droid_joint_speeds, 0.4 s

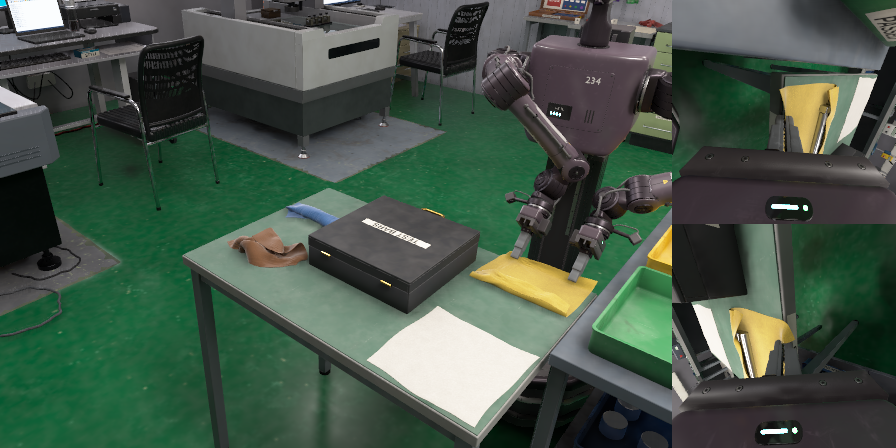R joints 98 -17 -132 111 -78 -37 143, 397 -10 14, 66 -9 -74, -73 11 -67, 2. L joints 79 56 -127 130 -7 -61 20, 420 142 14, 66 -10 -74, 73 -11 67, 2. Torso joints 665. Base. Camera 1713 298 797, -73 -49 -48, -56 83 1

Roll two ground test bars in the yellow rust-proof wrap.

[-0.01, 0.00, -0.01, -0.01, 0.01, -0.01, 0.00, 1.00, -0.13, 0.05, 0.12, 0.00, 0.04, 0.00, -0.12, 1.00, 0.001, 0.000, 0.000, 0.000]
